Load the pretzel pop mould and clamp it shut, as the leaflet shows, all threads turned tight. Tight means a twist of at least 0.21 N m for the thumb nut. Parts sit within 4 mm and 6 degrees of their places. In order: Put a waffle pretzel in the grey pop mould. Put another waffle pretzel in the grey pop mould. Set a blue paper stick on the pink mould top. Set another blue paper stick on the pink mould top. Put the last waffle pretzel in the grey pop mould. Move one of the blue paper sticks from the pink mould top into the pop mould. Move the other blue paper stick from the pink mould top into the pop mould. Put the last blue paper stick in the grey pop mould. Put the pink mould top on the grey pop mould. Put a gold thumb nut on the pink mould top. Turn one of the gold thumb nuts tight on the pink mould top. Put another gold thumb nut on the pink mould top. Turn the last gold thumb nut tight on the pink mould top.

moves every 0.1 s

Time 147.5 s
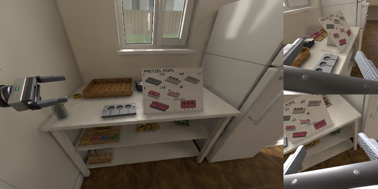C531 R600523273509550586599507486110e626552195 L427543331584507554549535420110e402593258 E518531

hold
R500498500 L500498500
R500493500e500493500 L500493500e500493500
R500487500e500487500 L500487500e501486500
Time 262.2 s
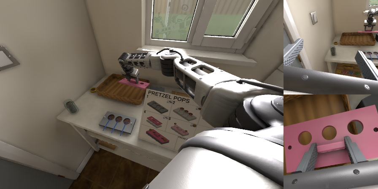C542 R483605399516592536592500461055e528539334 L372538227505507600593535493110e417588164 E464542

R458504471504497499500
R462505467504497498500
R466506464505497498500
R469507461506496498500
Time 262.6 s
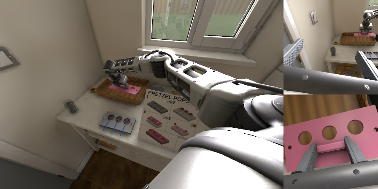C542 R466608385516589543594500465055e520539332 L372539227505507600593535493110e418588164 E464542

R473508458506496498500
R478510456505497498500
R483512454505497498500
R489513453505497498500
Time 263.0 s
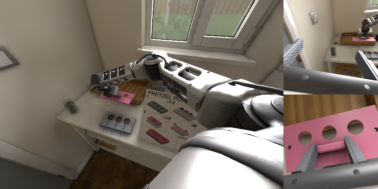C542 R456612367516584551595500470055e514540330 L372539227505507600593535493110e418588164 E464542

R494514452504498498500
R500516452503498499500
R504517453503498499500e491507495
R508517457503499499500
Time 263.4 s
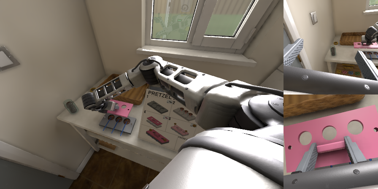C542 R456619346516581557596500473055e511543328 L372539227505507600593535493110e417588164 E464542

R510517461
R511515470
R509512480
R505506490
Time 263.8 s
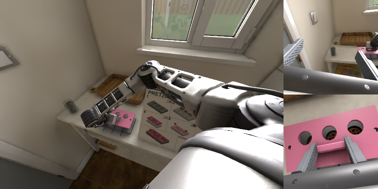C542 R460626333516580558596500473055e510547326 L372538227505507600593535493110e417588164 E464542

hold
hold
R500499500501500499500
hold
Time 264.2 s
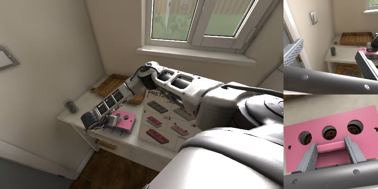C542 R460626332516580558596500473055e510548326 L372538227505507600593535493110e417588164 E464542

hold
R500500500
R500502500
R500504500
